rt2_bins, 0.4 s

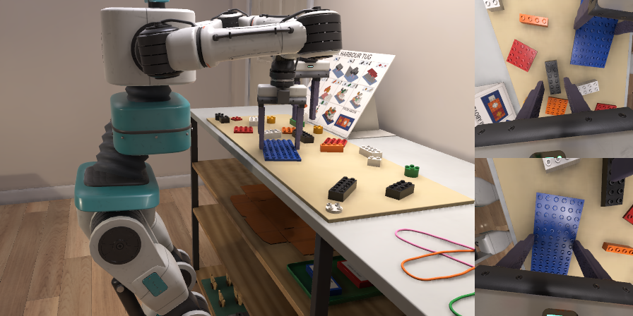R 389 -62 890, 0 0 -100, 96 -28 0, 89. L 511 46 945, 0 0 -100, -100 2 0, 45. Base. Camera -69 -1141 1204, 28 91 -29, 96 -29 1

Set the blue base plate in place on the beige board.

0 128 128 127 128 128 128 102 129 129 121 128 128 128 164 128 128 128
